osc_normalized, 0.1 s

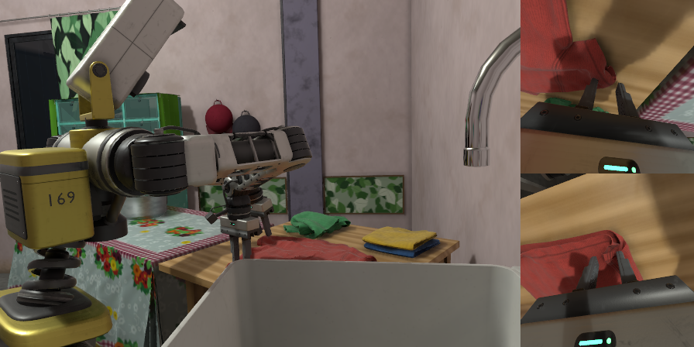R 420 27 25, 0 0 -100, -3 100 0, 33. L 648 173 32, 30 0 -95, -2 100 0, 33. Base. Camera -309 -838 400, 68 72 -12, 72 -69 -5

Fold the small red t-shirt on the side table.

[0.000, 0.000, 0.000, 0.000, 0.000, 0.000, 0.64, -0.001, 0.002, -0.012, 0.000, 0.000, 0.000, 0.39, 0.000, 0.000, 0.000]
